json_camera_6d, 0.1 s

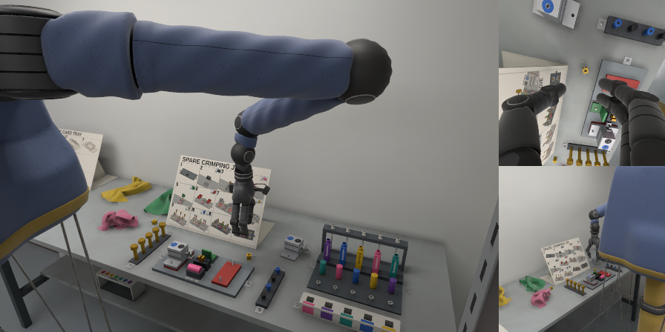R -14 204 1112, 2 92 38, -29 37 -88, 56, tips 0 -40 176, 15 38 178, -15 39 178. Base. Camera 1543, -3 -92 -38
{"arm": {"position": [-0.014, 0.204, 1.112], "rotation": [0.957, 0.090, -0.277, -0.290, 0.371, -0.882], "gripper": 0.056, "thumb": [0.000, -0.040, 0.176], "index": [0.015, 0.038, 0.178], "middle": [-0.015, 0.039, 0.178]}, "base": [0.000, 0.000, 0.000]}

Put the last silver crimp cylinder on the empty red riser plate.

{"arm": {"position": [0.050, 0.204, 1.121], "rotation": [0.863, 0.166, -0.478, -0.505, 0.345, -0.791], "gripper": 0.056, "thumb": [0.000, -0.040, 0.176], "index": [0.015, 0.039, 0.178], "middle": [-0.015, 0.039, 0.178]}, "base": [0.000, 0.000, 0.000]}
